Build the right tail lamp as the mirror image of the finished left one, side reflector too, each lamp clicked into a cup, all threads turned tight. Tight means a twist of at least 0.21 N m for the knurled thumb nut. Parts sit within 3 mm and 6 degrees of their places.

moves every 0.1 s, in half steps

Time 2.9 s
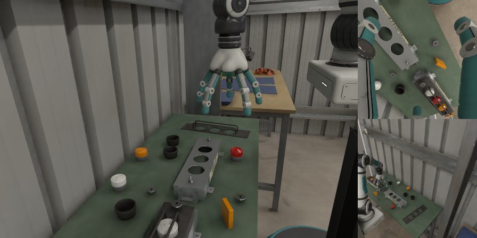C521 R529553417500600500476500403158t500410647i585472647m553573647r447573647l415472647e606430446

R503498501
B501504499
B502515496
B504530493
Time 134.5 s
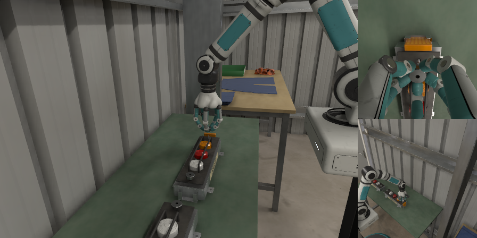C521 R522598479500600500533500405021t500482646i518494646m511515646r489515647l483495646e590468444

R503506501500500500500
hold
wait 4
R502498499
hold
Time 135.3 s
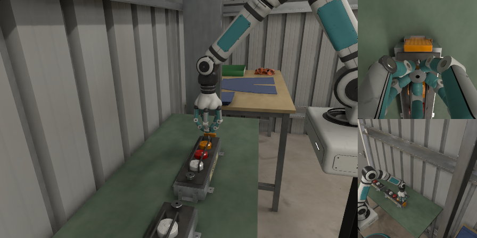C521 R522599479500600500533500405021t500482646i518494646m511515646r489515647l483495646e589468444

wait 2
R504500500
R504502500501500502500
R504506500
R503508501
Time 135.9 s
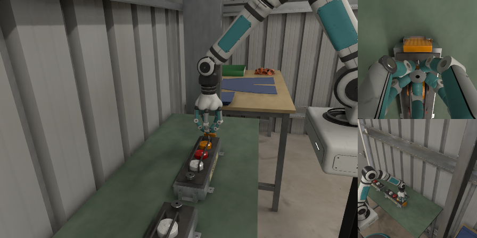C521 R523600478500600500533500405021t500482646i518494646m511515646r489515647l483495646e589468444

R503510501i487507492m490488491l515502491
R503510501
R503508501
R501508502
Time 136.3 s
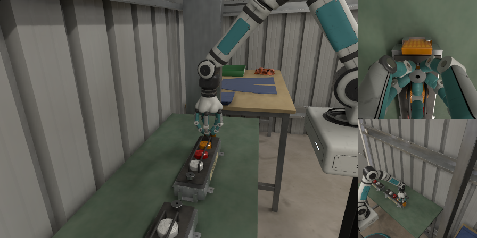C521 R523603479500600500533500405021t500482646i518494646m511515646r488515647l483494646e588469445

R501508502
R503510501
R503510501
R502510499
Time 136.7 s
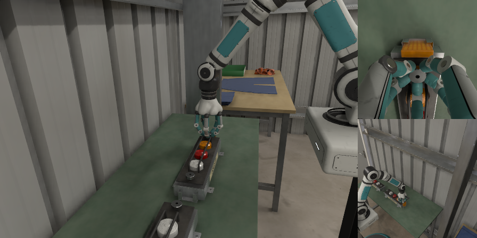C521 R523605479500600500533500405021t500482646i518494646m511515646r488515647l483494646e586470446

R502508499
R502504499i487506493m491488492r511488491l515504492
R502498499
hold
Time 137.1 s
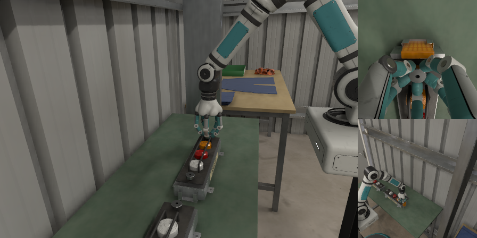C521 R523606479500600500532500405021t500481646i518494646m511515646r489515646l483494646e586470446

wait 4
Rt500505497i493503496m496494496r506494496l507502496
Rt500501500i499500500m500499500r500499500l501500500
Rt500499500i501500500m500501500r500501500l499500500
Rm500501500r500501500
Rt500499499i501500499r500501499l499500499
Rm501501500r499501500
Rt500499500i502500500m501502500r499502500l498499500
Rt500499500r499501500
R503492501t500499500m500500499l499500500
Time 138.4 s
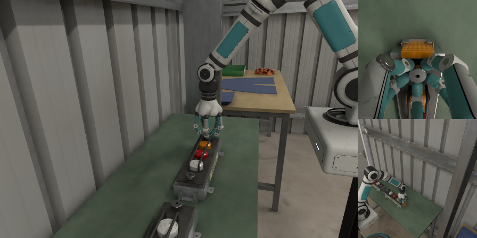C521 R523606479500600500533500405028t500478646i522493646m513518646r487518647l480493646e586470446

R503482501i500501500
R503478501t500503500i498501500m499498500r502497500l502501500
R502482499t500504500i496501500m499498501r503497500l503502500
R502490499t500504500m498498501r503497500
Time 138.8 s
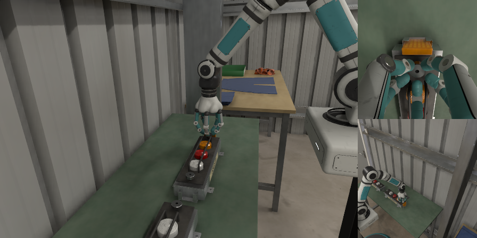C521 R523602479500600500533500405026t500479646i521494646m512517646r487517647l480493646e588469445

Rt500500501i499500500m500499500r501499500l500501500
R503500501t500512493i483505490m489485489r511485489l517505490
Rt500501500i499500500m499499500r501499500l500500501
R503504501t500503498i496501498m497497498r503496498l504501498
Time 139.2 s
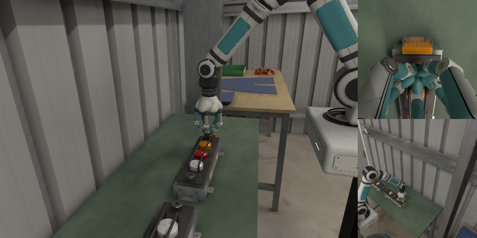C521 R523602479500600500533500405007t500487643i511496642m507509642r494509643l489496643e588469444

R503510501t500504498i496502497m497496497r503495497l505502497
R503510501500524500500t500497502i504499503m502503503r497504502l497499502
R503506501498566501500t500501500i499501500m499498499r501498499l502501499
R503506498497596499500t500507496i488504493m492490492r508490492l512504492
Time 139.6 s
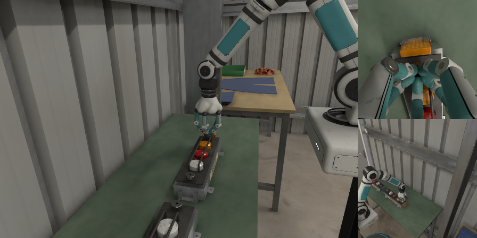C521 R523603479499600500511501401009t500487644i513495644m508510644r493510644l488496644e588469445

R503506498499606498500t500512493i482506487m488485487r512484487l519506487
R505506497499608498500t500493504i506498504m504506504r496506504l494498504
R505504497498608501500t500493505
R506504499498584501500t500493504l493498504
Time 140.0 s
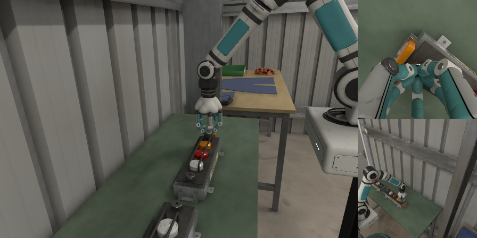C521 R522603479499600501436500423009t500488644i512496644m508510644r493510644l488496644e587469445

R506508499499540498500t500493504r496505503
R508508498t500492504i505499503m503504503l495499503
Rt500492504i506499503m503505503r499501500l494498503
R503498501500500500500t500491504i507499503m503506503l494498503
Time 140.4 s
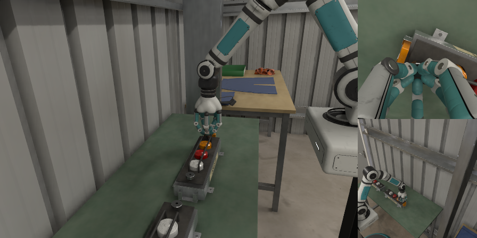C521 R522603479499600501424500435014t500486645i513495645m509511645r490514647l487496645e587469445

Rt500491504i507498503m503506503l493498503
Rt500495502i506498503m502503502l497499501
Rt500502499m500499500l501500500
Rt500504498m499498499l502501499
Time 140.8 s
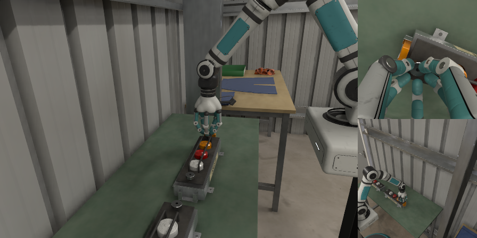C521 R522602479499600501424500435022t500480648i516495646m511516648r489515647l482494647e588469445

hold
R506502499
R510500497497500499500
R508506498i506498503
